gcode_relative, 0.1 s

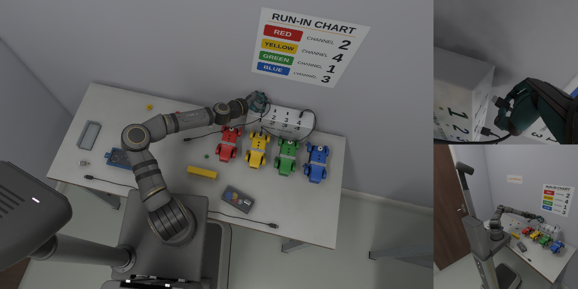R 546 -290 185, -3 -87 -49, 98 -13 17, 5, tips 15 26 90, 15 49 92, 5 38 52. Base. Camera -77 -158 1245, 38 4 -92, 10 -100 0

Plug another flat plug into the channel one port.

G91 G1 X0.0 Y-1.0 Z-2.0 A0.0 B0.0 C0.0 S0.0
